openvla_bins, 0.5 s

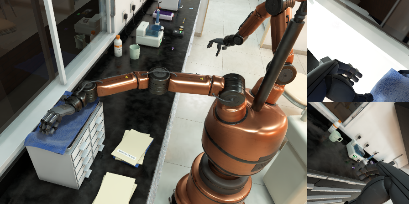R 380 -329 1554, -23 59 77, -55 -73 39, 68, tips 13 -1 105, 18 79 106, 3 79 105, -10 80 102. L -374 101 861, -40 91 -10, 24 21 95, 37, tips 13 -14 104, 17 -64 105, 3 -64 105, -10 -64 102. Camera 964, 8 -76 -65

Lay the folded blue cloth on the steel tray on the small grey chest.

128 128 128 128 128 128 215 128 128 128 128 128 128 128 128 128 128 128 128 162 84 102 128 131 128 210 128 140 128 128 116 128 128 116 128 128 115 128
